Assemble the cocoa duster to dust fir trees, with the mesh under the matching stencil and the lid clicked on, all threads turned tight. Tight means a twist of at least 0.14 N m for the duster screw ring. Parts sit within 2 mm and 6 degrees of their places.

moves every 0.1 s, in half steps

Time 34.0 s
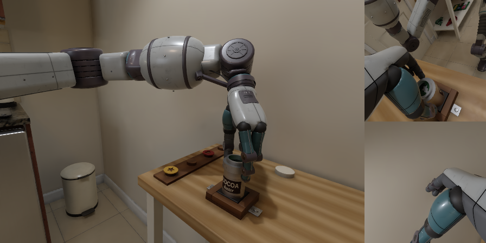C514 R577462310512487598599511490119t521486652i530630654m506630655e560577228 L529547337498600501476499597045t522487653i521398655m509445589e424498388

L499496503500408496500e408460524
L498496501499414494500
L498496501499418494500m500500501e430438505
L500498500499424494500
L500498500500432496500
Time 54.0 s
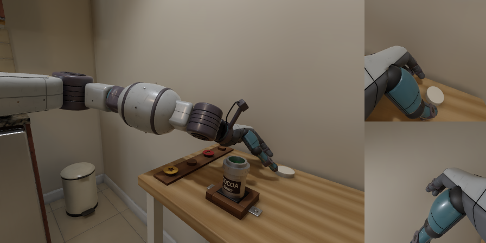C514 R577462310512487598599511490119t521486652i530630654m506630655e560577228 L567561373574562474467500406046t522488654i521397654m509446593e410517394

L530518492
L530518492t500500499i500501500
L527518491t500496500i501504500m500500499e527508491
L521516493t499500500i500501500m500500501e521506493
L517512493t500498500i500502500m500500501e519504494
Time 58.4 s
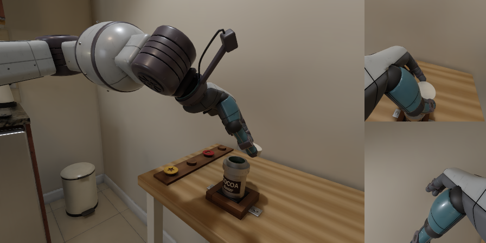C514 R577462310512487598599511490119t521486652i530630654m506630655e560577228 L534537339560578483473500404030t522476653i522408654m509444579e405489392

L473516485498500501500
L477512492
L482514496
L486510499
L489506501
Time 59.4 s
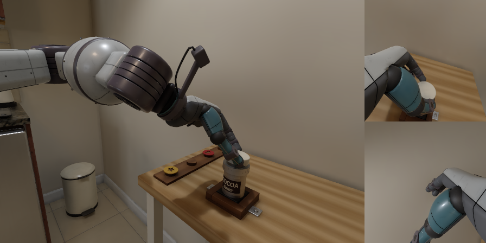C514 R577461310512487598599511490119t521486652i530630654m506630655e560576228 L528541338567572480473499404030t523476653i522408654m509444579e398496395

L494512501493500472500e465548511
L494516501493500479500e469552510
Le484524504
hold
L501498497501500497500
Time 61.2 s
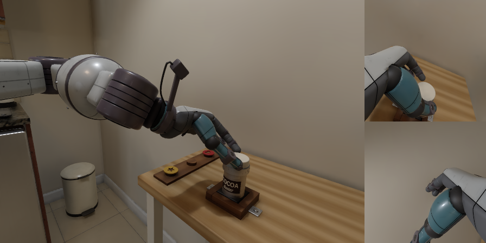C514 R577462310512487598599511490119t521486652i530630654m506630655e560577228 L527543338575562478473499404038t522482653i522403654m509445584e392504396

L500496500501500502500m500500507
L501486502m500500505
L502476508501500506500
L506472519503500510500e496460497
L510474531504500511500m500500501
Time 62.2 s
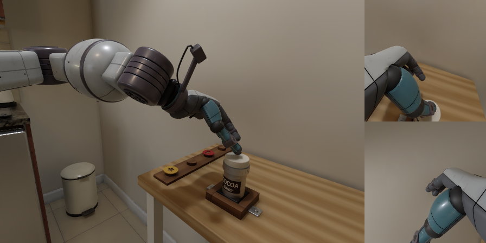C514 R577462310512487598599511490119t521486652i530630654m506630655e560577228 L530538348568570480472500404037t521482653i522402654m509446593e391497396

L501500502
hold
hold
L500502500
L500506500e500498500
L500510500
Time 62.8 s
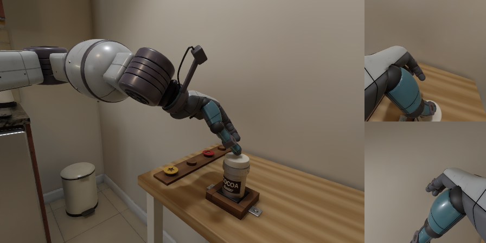C514 R577462310512487598599511490119t521486652i530630654m506630655e560577228 L530539348568571480472500404037t521482653i522402654m509446593e391497396

L500512500
L500512500
L503516501
L503520501t497501500
L503522501t495501500
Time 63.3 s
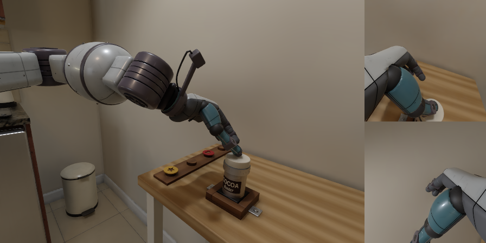C514 R577462309512487598599511490119t521486652i530630654m506630655e560577228 L530541348568571479472499404037t526482653i522402654m509446593e390498396

L504524500t493501500
L506528499t491501499e512508500
L507530501t489501499e512506500
L509534500t487502500
L507500501503500501500t486502500
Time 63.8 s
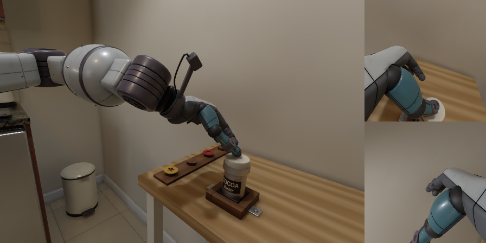C514 R576461309512487598599511490119t521486652i530630654m506630655e560577228 L529542348568570478472498404037t530482652i522402654m509446593e389499396

Lt484502500
Lt486502499
L503510496505498502500t489501499
L503512498
Lt490502500
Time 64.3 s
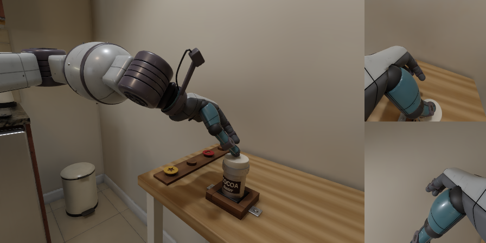C514 R577462309512487598599511490119t521486652i530630654m506630655e560577228 L530540348568570478472498404037t521482653i522402654m509446593e390498396

L500502500t490506500i500496500
L494482501506500499500t490510500i500493500
L479458503505500497500t491514499i500490500e474474499
L459438509504500495500t500510499i500493500
L441434513503500494500t508503500
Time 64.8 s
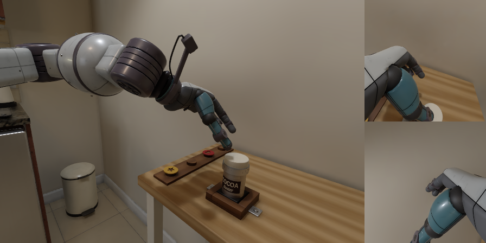C514 R578462310512487598599511490119t521486652i530630654m506630655e560576228 L525532350569569480472500404055t512495652i521393655m509446593e384494396

L428444520501500493500t509498501e407486495
L429454521499500494500
L436464517500500496500
L451474514501500497500t501499500
L465484511499500498500
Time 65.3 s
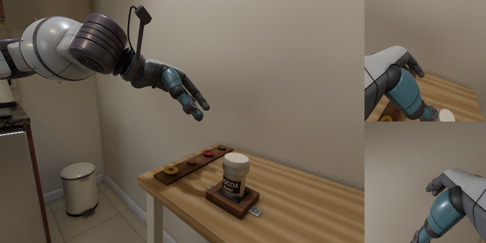C514 R577462310512487598599511490119t521486652i530630654m506630655e560577229 L509521354573566481473502404053t521493653i521392655m509446593e361493394

L478490506
hold
hold
hold
hold
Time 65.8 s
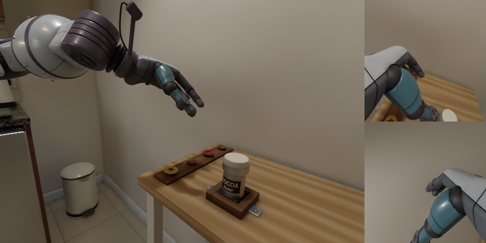C514 R577462310512487598599511490119t521486652i530630654m506630655e560577228 L505519355573565480472502404053t521492653i521392655m509446593e357493393

hold
hold
hold
hold
hold
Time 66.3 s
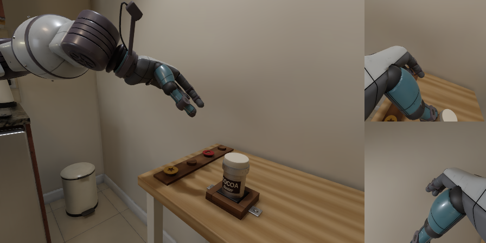C514 R577462310512487598599511490119t521486652i530630654m506630655e560577229 L505519355573565480472502404053t521492653i521392655m509446593e357493393

hold
hold
hold
hold
hold
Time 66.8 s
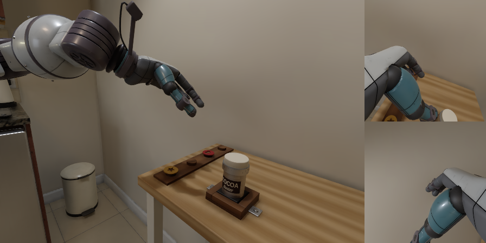C514 R577462310512487598599511490119t521486652i530630654m506630655e560577229 L505519355573565480472502404053t521492653i521392655m509446593e357493393

done
